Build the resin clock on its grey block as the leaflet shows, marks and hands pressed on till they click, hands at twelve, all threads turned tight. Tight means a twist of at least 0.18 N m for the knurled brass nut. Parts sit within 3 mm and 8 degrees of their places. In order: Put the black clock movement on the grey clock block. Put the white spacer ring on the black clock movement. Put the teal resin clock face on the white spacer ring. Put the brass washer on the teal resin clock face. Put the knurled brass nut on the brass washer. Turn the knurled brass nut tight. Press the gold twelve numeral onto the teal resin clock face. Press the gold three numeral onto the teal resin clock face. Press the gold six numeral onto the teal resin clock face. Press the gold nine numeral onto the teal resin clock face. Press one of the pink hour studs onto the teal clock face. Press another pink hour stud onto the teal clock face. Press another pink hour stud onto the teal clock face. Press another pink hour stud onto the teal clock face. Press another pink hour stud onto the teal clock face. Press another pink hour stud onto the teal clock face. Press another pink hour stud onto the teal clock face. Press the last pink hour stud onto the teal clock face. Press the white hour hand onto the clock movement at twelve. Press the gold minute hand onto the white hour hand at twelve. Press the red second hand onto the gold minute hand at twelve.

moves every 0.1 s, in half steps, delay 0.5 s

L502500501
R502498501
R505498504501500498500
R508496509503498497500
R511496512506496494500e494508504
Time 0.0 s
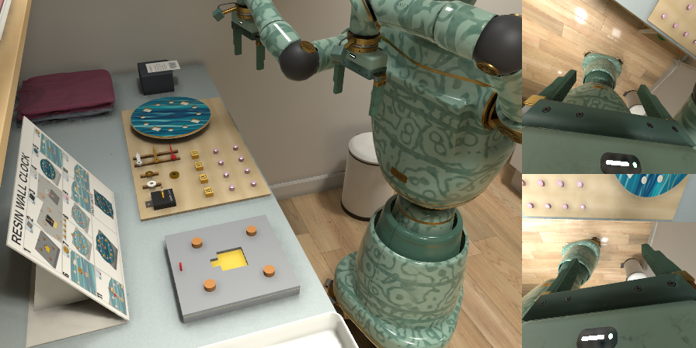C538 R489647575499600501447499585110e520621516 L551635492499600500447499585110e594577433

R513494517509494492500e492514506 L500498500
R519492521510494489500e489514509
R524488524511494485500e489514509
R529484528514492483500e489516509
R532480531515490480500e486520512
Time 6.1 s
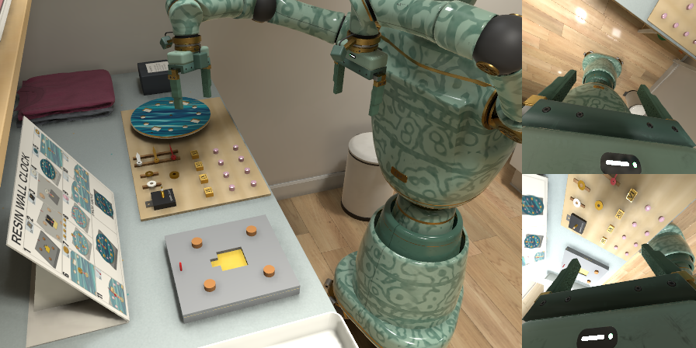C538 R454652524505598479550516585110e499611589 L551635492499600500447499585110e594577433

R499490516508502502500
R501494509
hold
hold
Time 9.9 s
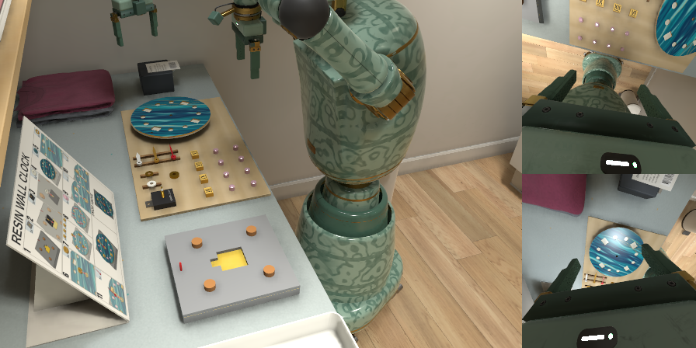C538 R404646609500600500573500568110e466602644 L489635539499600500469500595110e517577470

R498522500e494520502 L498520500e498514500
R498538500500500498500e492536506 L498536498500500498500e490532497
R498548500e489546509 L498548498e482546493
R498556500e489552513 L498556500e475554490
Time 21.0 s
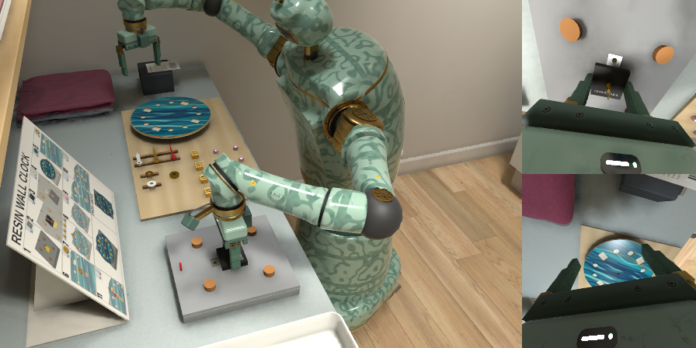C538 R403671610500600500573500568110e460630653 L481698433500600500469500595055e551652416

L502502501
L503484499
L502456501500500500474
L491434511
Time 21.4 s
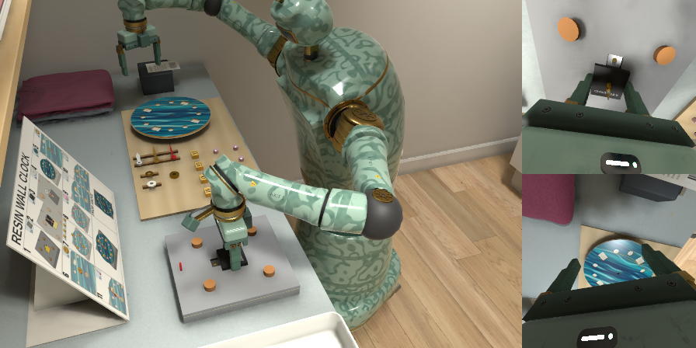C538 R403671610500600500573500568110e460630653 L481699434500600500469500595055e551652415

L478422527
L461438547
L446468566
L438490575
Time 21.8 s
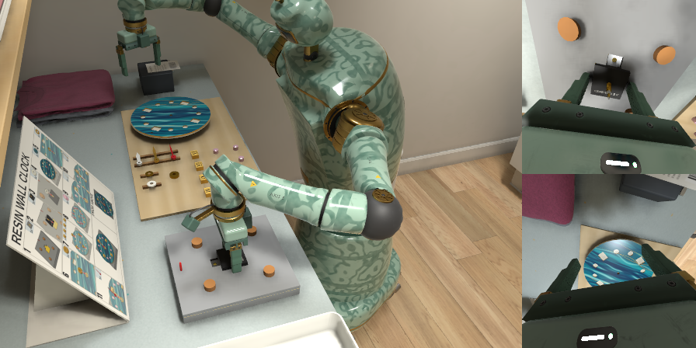C538 R403671610500600500573500568110e460630653 L481696433500600500469500595068e551651416

L436496579
L438498580
L438500580
L435500581
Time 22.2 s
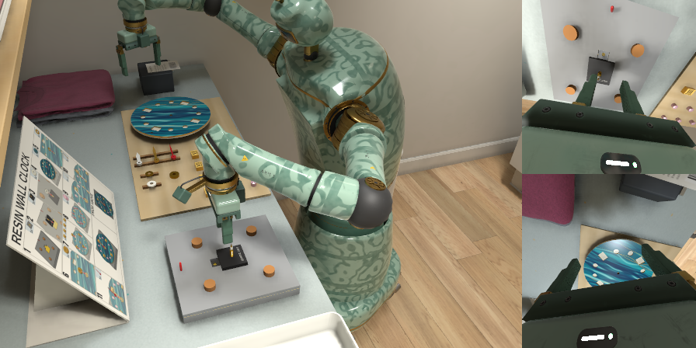C538 R403671610500600500573500568110e460630653 L476683439500600500469500595042e544645417

L435500581
L435500581e423498555
L436500579
L435500581499500502500
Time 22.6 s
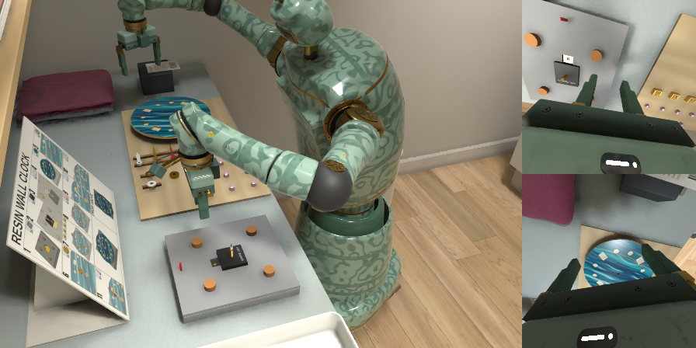C538 R403671610500600500573500568110e460630653 L463682456501600500469500595042e526640423

L435500581
L436502579
L436508579501500503500
L446528566
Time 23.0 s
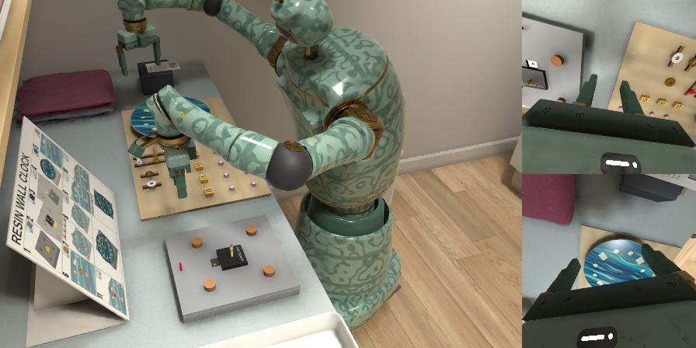C538 R403671610500600500573500568110e460630653 L447682476501600500469500595042e504637438

L460558551
L476570530
L491562511
L499540502
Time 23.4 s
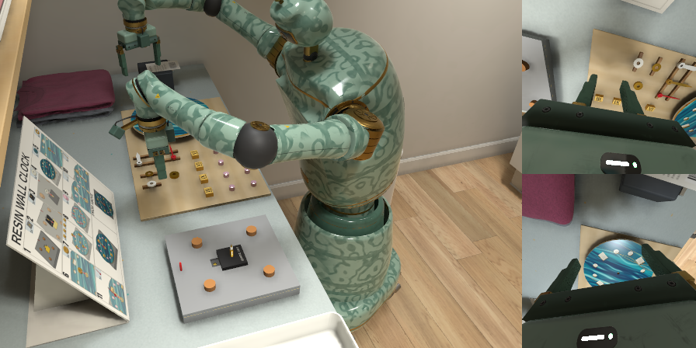C538 R403671610500600500573500568110e460630653 L433682494501600500469501595042e490636456

L501514498
hold
hold
L501502498
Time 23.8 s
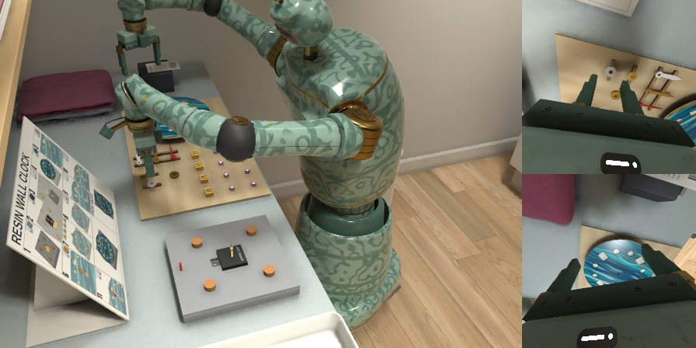C538 R403672610500600500573500568110e460630653 L425692504501600500469500595042e485642463

L502510501
L503518502
L503522502
L502518501
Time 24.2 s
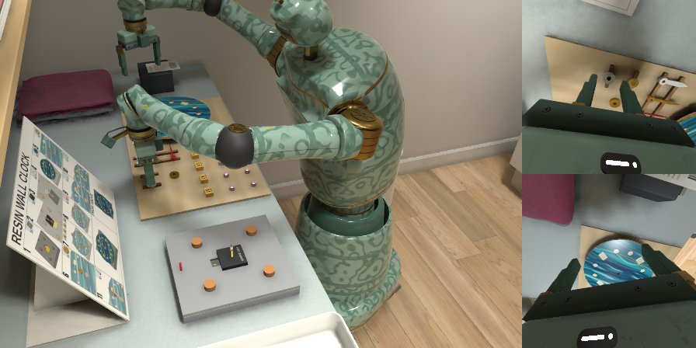C538 R403671610500600500573500568110e460630653 L425697504500600500469500595042e485646462

L501510498
hold
hold
L502498501
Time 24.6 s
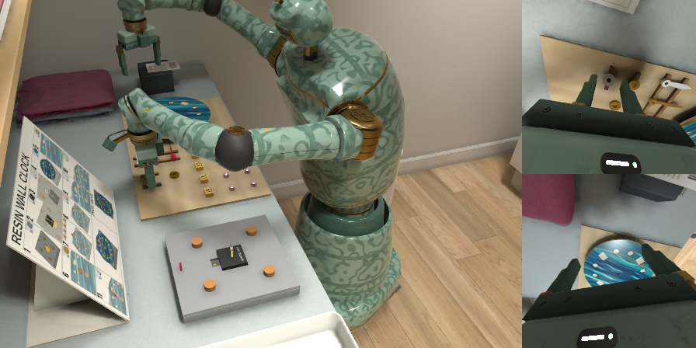C538 R403671610500600500573500568110e460630653 L425700504500600500469500595042e484647462

L502498501499500502460
L502498501499500502460
L502498501500500500477
hold
L500494500
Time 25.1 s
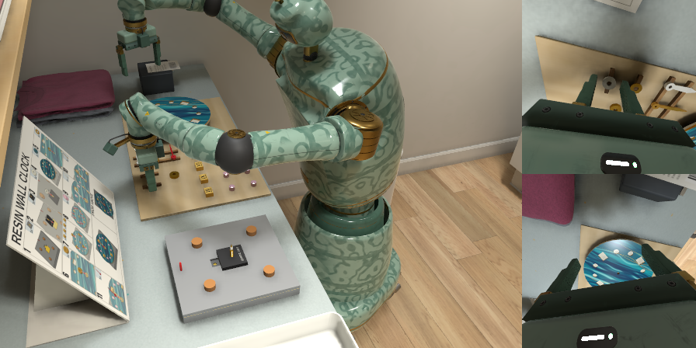C538 R403671610500600500573500568110e460630653 L425702504500600500469500595042e484649462

L500470500
L503440499
L510416490
L522410473
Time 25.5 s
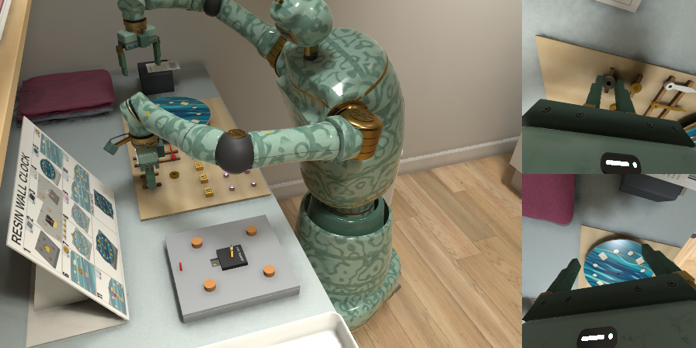C538 R403671610500600500573500568110e460630653 L425702504500600500469500595023e484648461

L540434449
L560468428
L568488417
L571498416
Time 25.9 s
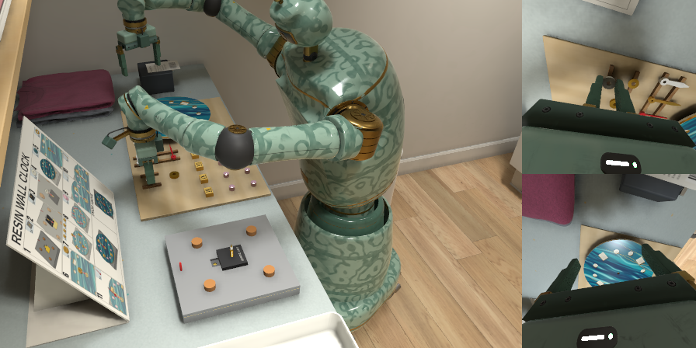C538 R403671610500600500573500568110e460630653 L425696504500600500469500595022e485645462

L571500416e567514423
L571500416e573514429
L571502416
L571500416501500498500
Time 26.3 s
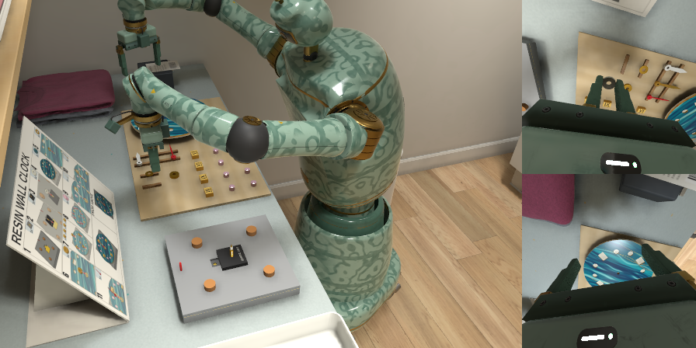C538 R403671610500600500573500568110e460630653 L435682491499600500469500595022e496636447

L570500418
L571502416
L569500415499500497500
L569500415
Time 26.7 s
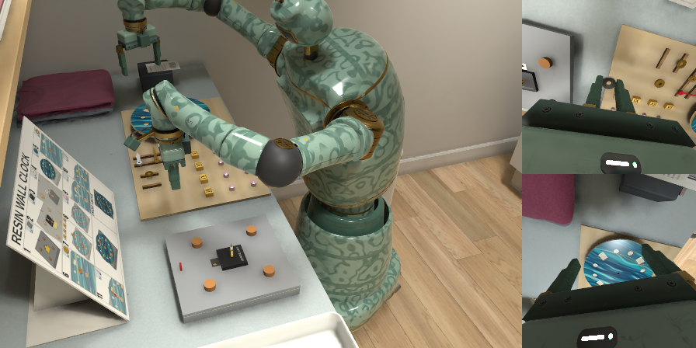C538 R403671610500600500573500568110e460630653 L450682473499600500469500595022e513638431

L571504416
L568508421
L550518441
L530526464
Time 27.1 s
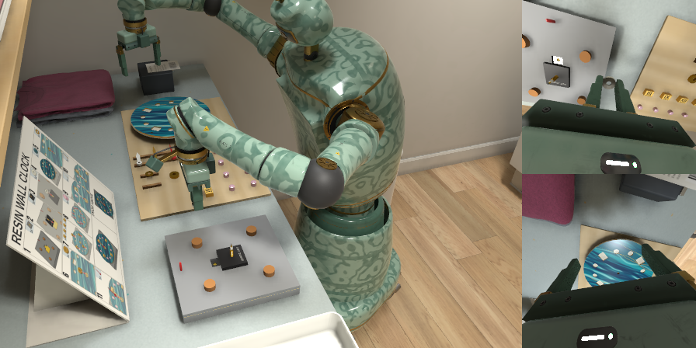C538 R403671610500600500573500568110e460630653 L465682454499600500469499595022e531641421

L513518485
L505506496
hold
L502500501
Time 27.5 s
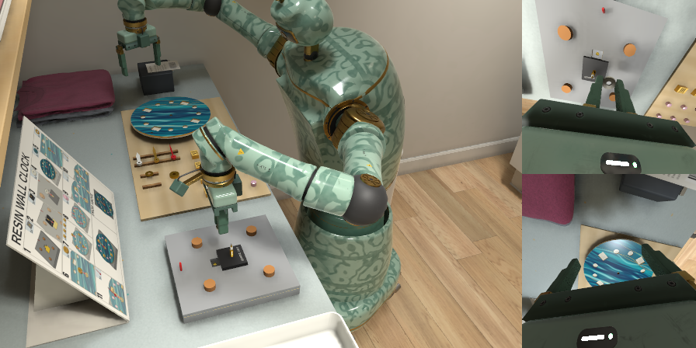C538 R403671610500600500573500568110e460630653 L479683437499600500469500595022e548646416

hold
hold
L500500500
L500506500
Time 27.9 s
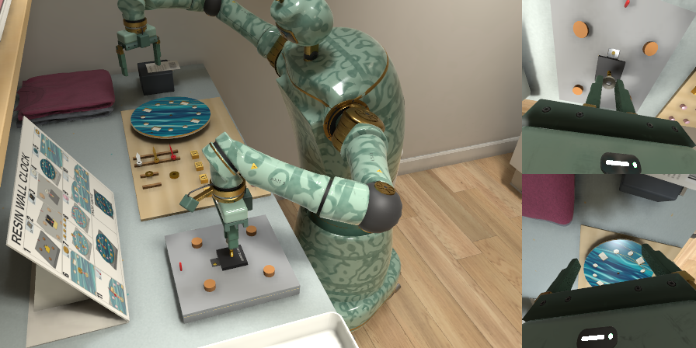C538 R403671610500600500573500568110e460630653 L481686434500600499469500595022e550648416

L500508500
L500508500
L500508500
L500508500
L500508500
L502508501
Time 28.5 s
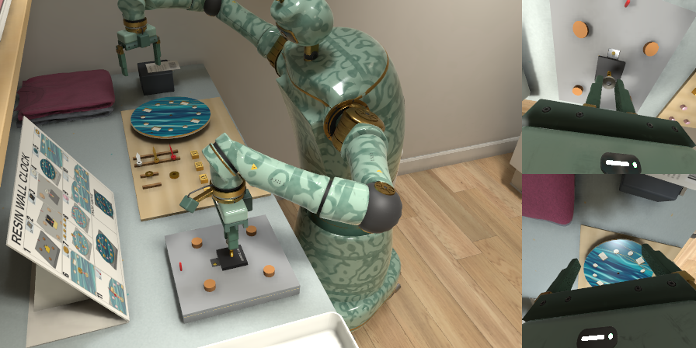C538 R403671610500600500573500568110e460630653 L481687434500600500469500595022e550648416

L502508501
L502510501
L502510501
L501508498
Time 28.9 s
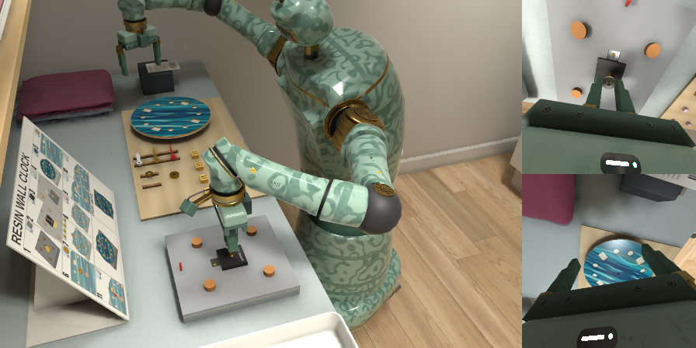C538 R403671610500600500573500568110e460630653 L481689434500600499469500595022e550649416

L501508498
L502508501
L502508501
L500510500
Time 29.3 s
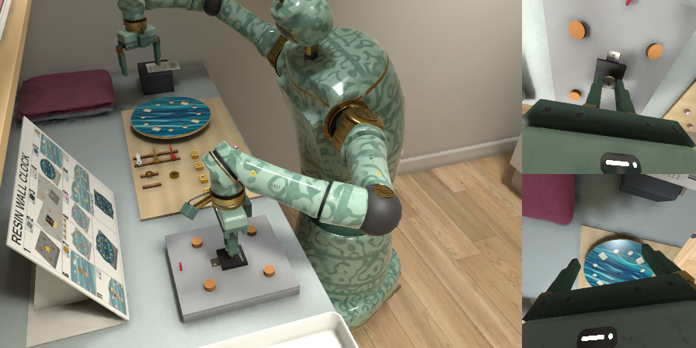C538 R403671610500600500573500568110e460630653 L481691434500600499469500595022e550649416

L500510500
L502508501
L502508501
L500508500
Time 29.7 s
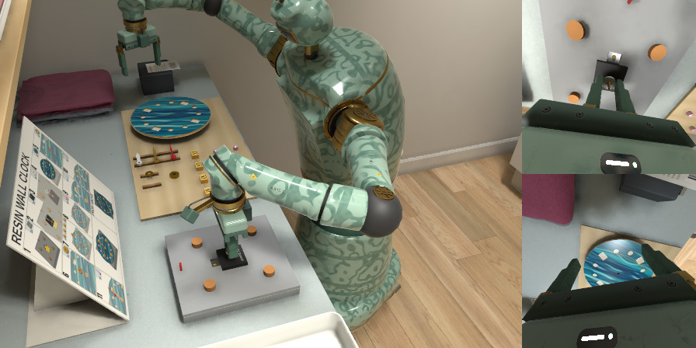C538 R403671610500600500573500568110e460630653 L481693433500600499469500595022e551650416

L500506500
hold
L502502501
hold
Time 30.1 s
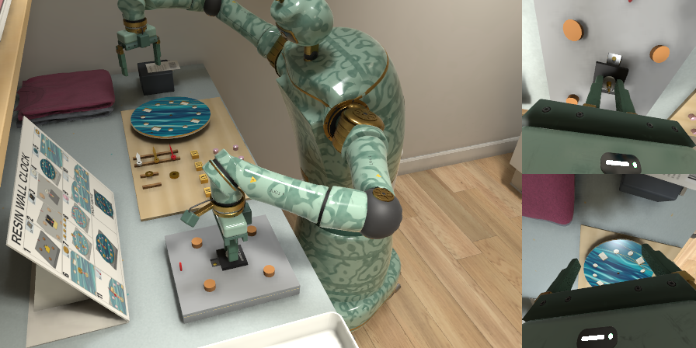C538 R403671610500600500573500568110e460630653 L481696433500600499469500595022e551651416

hold
L500500500
hold
hold
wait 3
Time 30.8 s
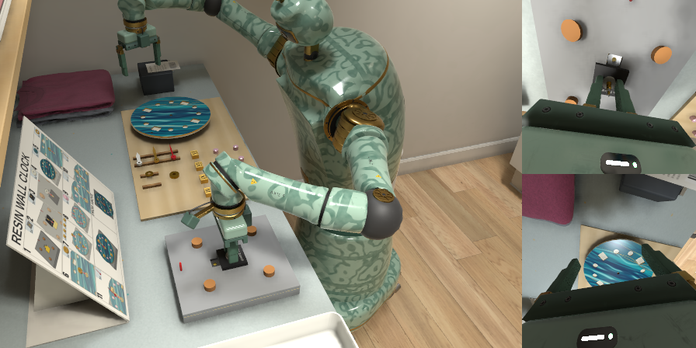C538 R403671610500600500573500568110e460630653 L481697433499600499469500595022e551651416

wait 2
R500502500500500500470 L500500500500500500513
R500504500 L502494501
R500508500 L501472503
R502508501 L499446506500502500540
R502510501 L493432528500508500540
R502510501 L486436557500514500514
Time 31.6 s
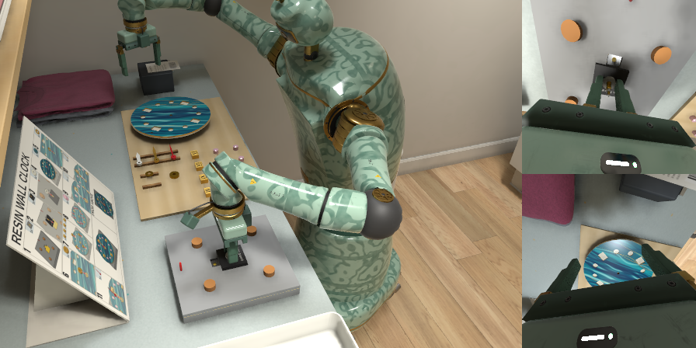C538 R403671610500600500573500568108e460630653 L481697433500600500469500595022e551651416

R499512502 L479458580500520500500
R499514502 L476484594500524500500
R500516500 L476496599501526498500
R503516499 L475498601503526499500
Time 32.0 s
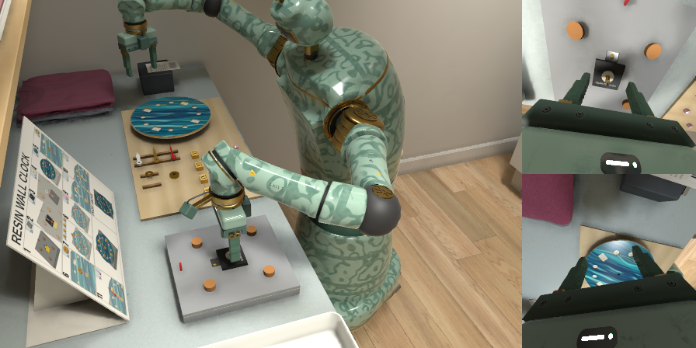C538 R403673610500600500573500568080e460631653 L480689435500600500470500595076e550649416

R502516501 L475500603502526501500
R500518500 L475500603500526500500
R500518500 L475500601502526501500
R500518500 L475500601502526501500
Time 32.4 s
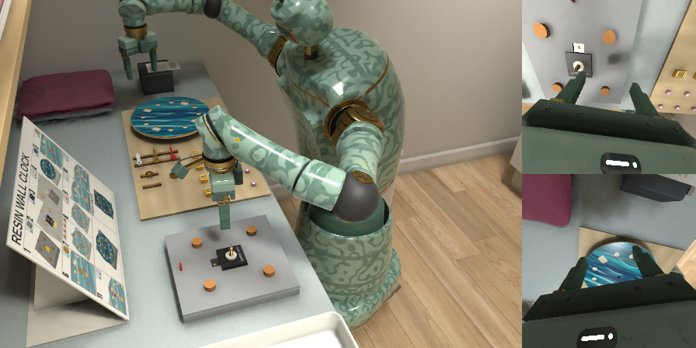C538 R403677610500600500573500568080e459633654 L475682456500600499488501599079e536642419

R502518501500500500500 L475498601502526501500
R502518501 L474498602502526501500
R500518500 L473500604502526501500
R500518500 L473500600502526501500e431504569
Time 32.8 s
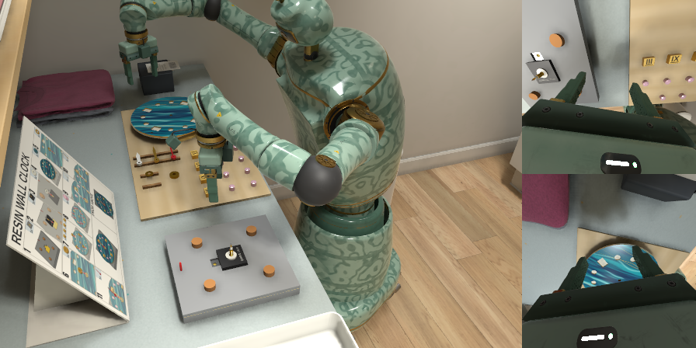C538 R403681610500600500573500568080e459635654 L469682478500600499508501600079e519638427

R503518499 L472500601502526501500
R503516499 L474500602502526501500
R502514501 L475500601502526501500
R502514501 L474500602501528503500
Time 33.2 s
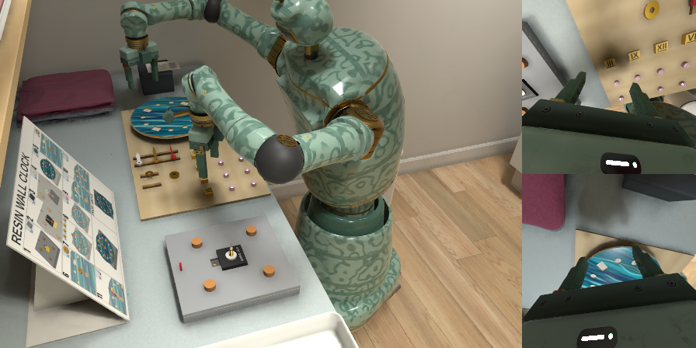C538 R403685610500600500573500568080e459636655 L465682498500600499525500597079e506636436

R500514500 L471500603501526503500e457514591
R500512500 L471498603502526501500
R502510501 L473498600502526501500
R502508501 L476504599501526503500
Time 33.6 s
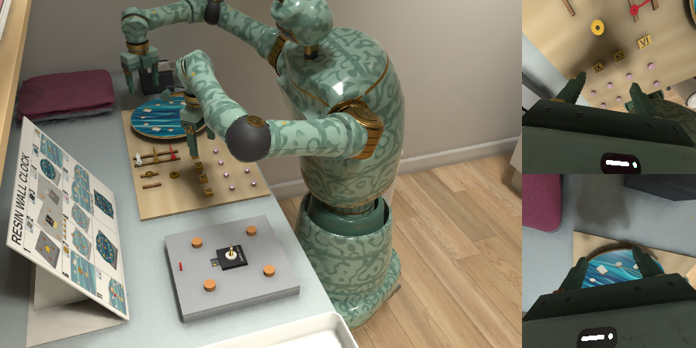C538 R403689610500600500573500568080e459639655 L458682523501600500546500589079e489635458

R502506501 L478524591503524502500
R501506498 L479546573503518502500
R501504498 L488554541501510503500
L495548513
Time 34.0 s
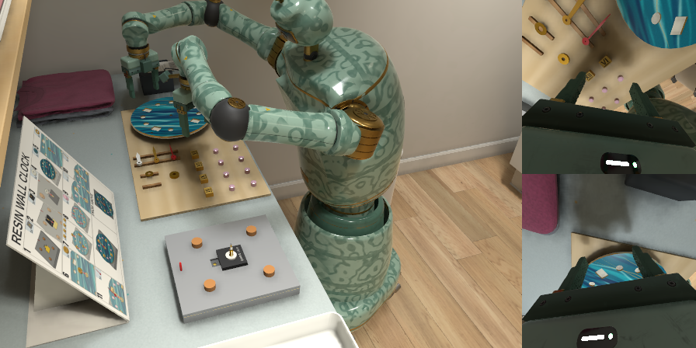C538 R403692610500600500573500568080e458640656 L453682543501600499561500579079e482637475

R503500499 L500528500
L501510498502500501500
hold
hold
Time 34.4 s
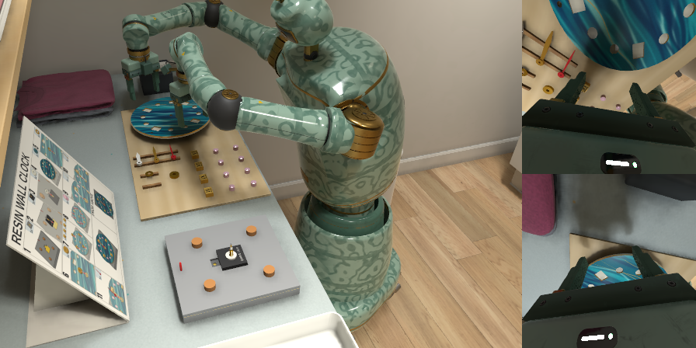C538 R403694610500600500573500568080e458641656 L449689561501600500573500569079e479642494

hold
hold
hold
L501500498
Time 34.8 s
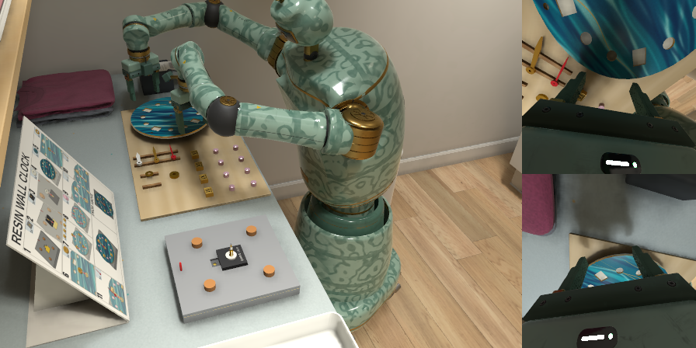C538 R403694610500600500573500568080e458641656 L449694562500600500573500568079e478647496

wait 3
R504508500 L505506499
R509518501 L508514498e499516495
R507524500 L505518499e498520496
R505524499 L502518501
R503522499 L502520501
R503520499 L502516501
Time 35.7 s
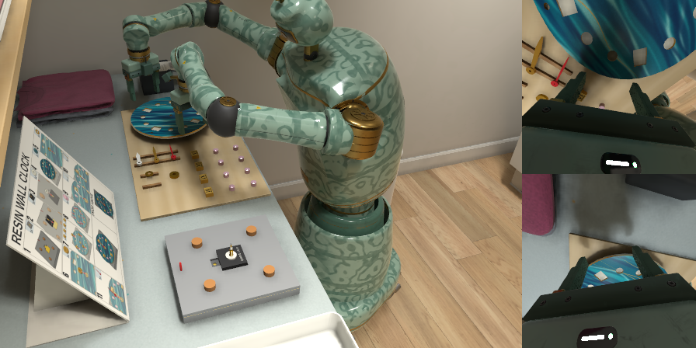C538 R403695610500600500573500568080e459641656 L449695561500600500573500568079e478648495

R503512499 L500508500
hold
hold
hold
